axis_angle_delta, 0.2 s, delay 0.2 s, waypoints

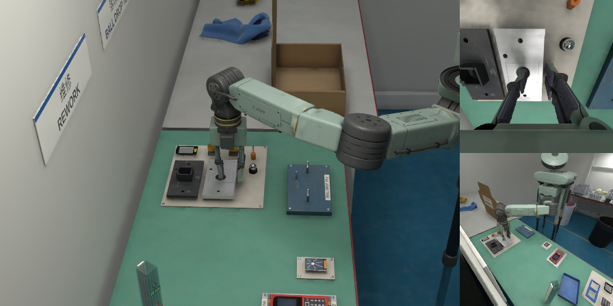R 762 -89 41, 0 0 -100, -98 21 0, 33. Base. Camera 892 1244 1059, -8 -81 -58, -99 13 -4

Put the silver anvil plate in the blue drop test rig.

position: 0.0 -0.1 -0.9; rotation: -0.16 -0.20 -0.97 0.6
base: -0.1 0.0 0.0
